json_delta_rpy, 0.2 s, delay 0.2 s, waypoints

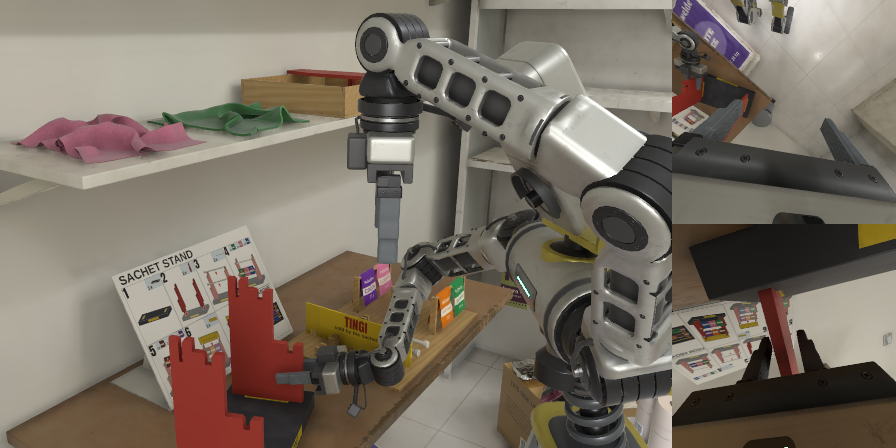R 508 -212 96, 97 -16 -20, 17 99 1, 36. L 339 219 542, 0 0 -100, 0 100 0, 110. Base. Camera 374 902 774, 3 -95 -31, -100 -4 1

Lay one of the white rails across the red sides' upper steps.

{"right": {"position": {"x": -63.1, "y": 7.6, "z": 12.0}, "rotation": {"roll": -0.1, "pitch": 0.3, "yaw": -0.4}}, "left": {"position": {"x": -0.5, "y": 0.5, "z": -0.1}}, "base": {"forward": -0.6, "left": 0.0, "turn_left": 0.0}}
